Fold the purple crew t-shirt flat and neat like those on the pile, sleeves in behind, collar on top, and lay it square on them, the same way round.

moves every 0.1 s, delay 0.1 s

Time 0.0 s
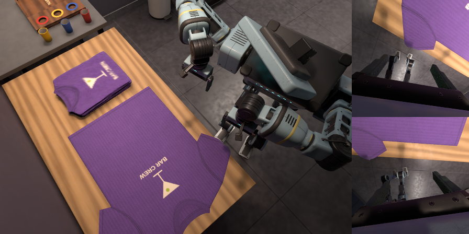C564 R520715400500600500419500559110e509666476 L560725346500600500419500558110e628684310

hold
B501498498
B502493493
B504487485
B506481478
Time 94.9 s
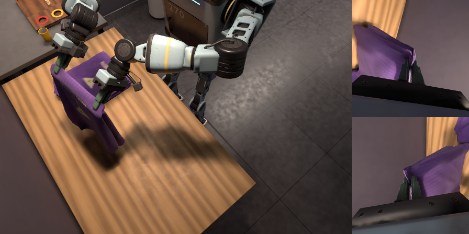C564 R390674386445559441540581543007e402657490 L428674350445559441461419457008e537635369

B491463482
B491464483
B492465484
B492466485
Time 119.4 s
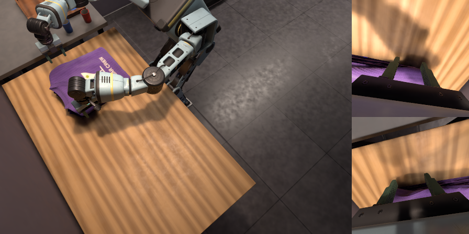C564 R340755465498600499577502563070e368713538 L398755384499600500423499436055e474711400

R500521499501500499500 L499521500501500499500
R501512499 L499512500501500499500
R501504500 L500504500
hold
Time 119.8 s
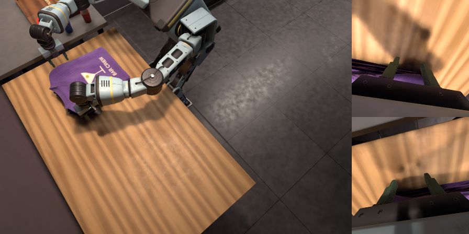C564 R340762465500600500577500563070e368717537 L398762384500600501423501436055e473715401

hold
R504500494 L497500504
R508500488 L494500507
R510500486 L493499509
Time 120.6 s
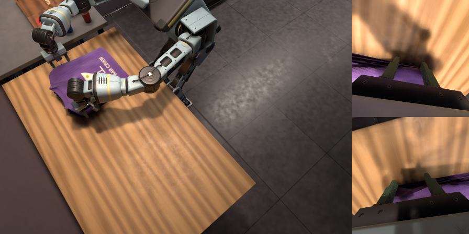C564 R345762458500600500577500563070e371717531 L394762388500600501423501436055e470714403

R503501496 L497500504
R503500496 L497500504
R503500496 L497500504
R503500496 L497500504
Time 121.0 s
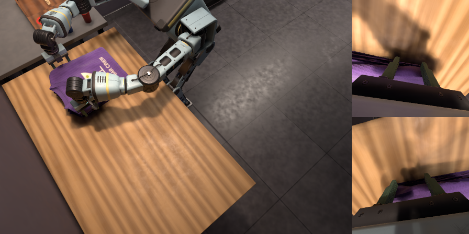C564 R346762457500600500577500563070e371717530 L393762390500600501423501436055e468714404

R503500496 L497500505
R503500495 L497500505
R503500495 L496500505
R503500496 L496501505
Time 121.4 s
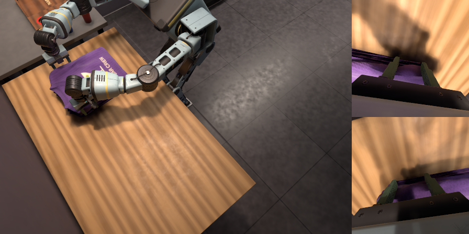C564 R348762455500600500577500563070e372717528 L392762391500600500423501436055e467714405

R503500497 L497501505
R502500498 L498501503
hold
L499501502
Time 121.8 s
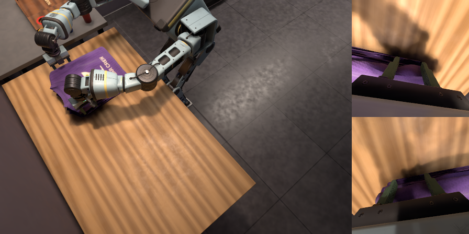C564 R348762454500600500577500563070e373717527 L391762392500600500423500436055e467714406

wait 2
R498500503 L501501499
R495500506 L504501496
R494500508 L505501494
R494500508 L506500492
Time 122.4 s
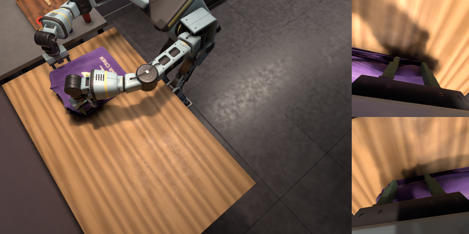C564 R347762455500600500577500563070e372717528 L392762392500600500423500436055e467714405

R494499508 L506499492
R494499508 L506499493
R494499509 L505500493
R494498508 L505499493
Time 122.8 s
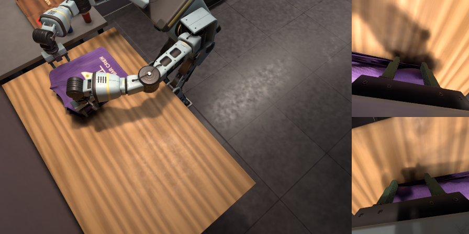C564 R345762458500600500577500563070e371717531 L394762388500600501423501436055e470714403

R496491507500499500500 L506491495499501500500
R498482507499498501500 L507482498499503501500
R499477507 L508477500499503502500
R499477507499499501500 L507477500499503501500
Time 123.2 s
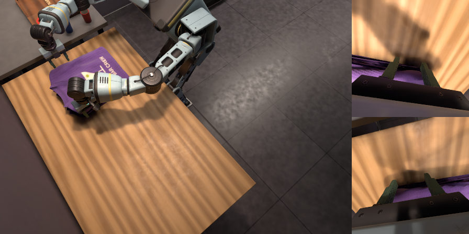C564 R343757462499600499576501565070e369714536 L397757386499600500421499438055e474712400

R499477506499498501500 L507477499499503501500
R500478507499497502505 L507478500499504501507
R506478508499494502500 L510478505498508501500
R512478509500490503509 L512478510497512501511
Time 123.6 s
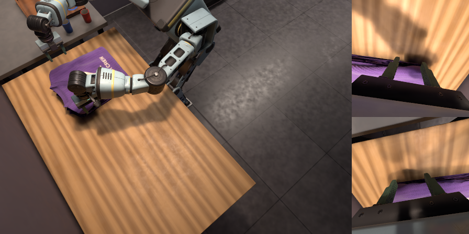C564 R343747465497600498574504567075e367710540 L400747387497600498418496443062e478707397

R515477509500487504500 L513478513497513501500
R515477509499486504506e496487514 L513478514497513501507
R514479509499487503500e497482516 L513478513497514501500e513489494
R514478509500487503504e498479515 L513478513497514502507e515482494
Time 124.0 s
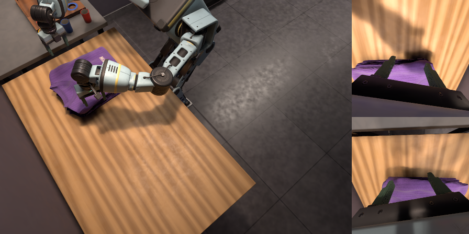C564 R348738469492600496561508579086e366706544 L405739391495600494410493458075e483705395

R515477509500487504500e499482513 L513478513497514502500e515482495
R516479509500487504506e500485512 L514479514497514501507e512487496
R514477508499487503500e500484512 L513477514497514501500e513482498
R514479509500486503504e501484512 L512479513497513501507e515482498
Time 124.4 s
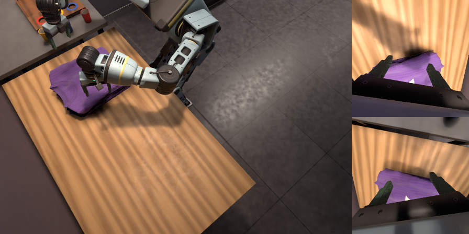C564 R355728473487599493542512590096e365697552 L412728398490599490402488481089e491696392

R515478509500486503500e502484512 L512478513497513501500e511484499
R515478509499487503506e502484512 L513478514497514501507e512486499
R515478509499487504500e502486511 L513478514497514501500e512485500
R515478509500487504504e503486510 L513478514497514501507
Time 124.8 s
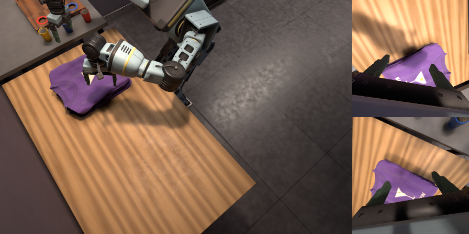C564 R361718477484598489523514596106e366690557 L417718404486598487401486502103e496689392

R515478508500487504500e504484510 L513478514497514501500
R514479508500487503500e505482511 L512479513497514502500
R514484508500488503500 L511484512496512501500
R513490507501489504500 L510490511496511500500
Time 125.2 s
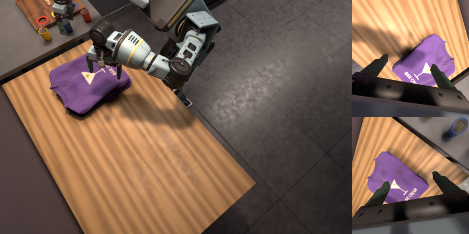C564 R368709481481597486502515599110e368684562 L423709410481597486404484523110e500686392

R513492506502489504500 L509493510496511499500
R513492505502489504500 L509493510496511499500
R513492506501489504500 L509492511496511499500
R512493506501489504500 L510492511496511500500
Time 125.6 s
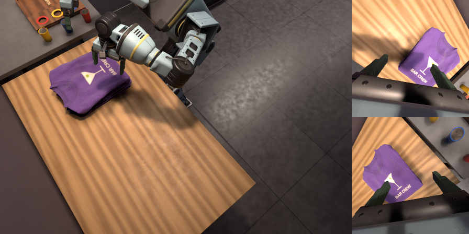C564 R374706484477596484485513598110e368682563 L427706414479596483409487540110e502684392

R512493506502489503500 L510492510496511500500
R513492506502489503500 L509493510496511499500
R513492506501489504500 L509493511496511499500
R513493506501489504500 L509492511496511499500
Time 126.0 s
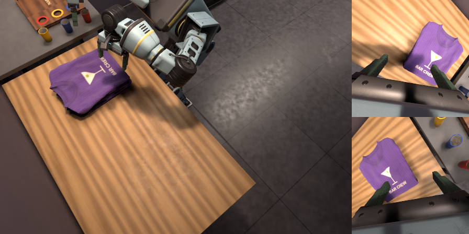C564 R378703486475595483470510595110e369681564 L430703418477595481416490553110e503683392

R513493506502489504500 L509492511496511500500
R513492506502489504500 L509493511496511500500
R513493505501489504500 L509493510496511499500
R513493506501489504500e503494503 L509492511496511499500
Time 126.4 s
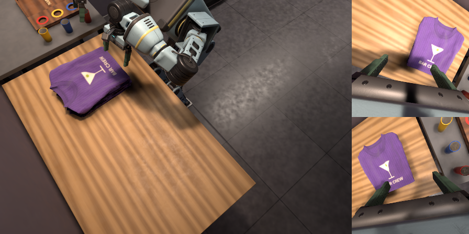C564 R384699489472594480453505588110e370679566 L435700424473594478427495568110e505681392

R513493506502489504500e504492504 L509492511496511500500
R512493506502490503500 L509493510496510500500
R508495503501494502500 L506496506498506499500
hold
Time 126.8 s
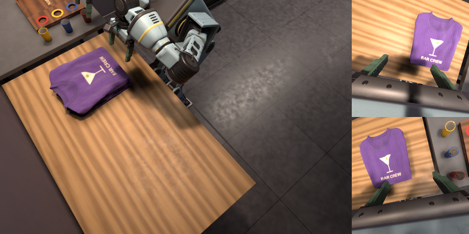C564 R390697492470593478440500580110e371676567 L439696428470593477438500579110e505679393

hold
L499500500500500500500
L500500500
hold
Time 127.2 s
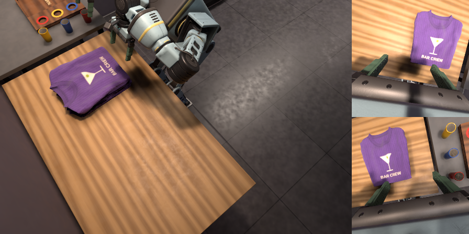C564 R390696492470593477439500579110e371676567 L438696428471593477439500579110e505679393

hold
hold
hold
hold
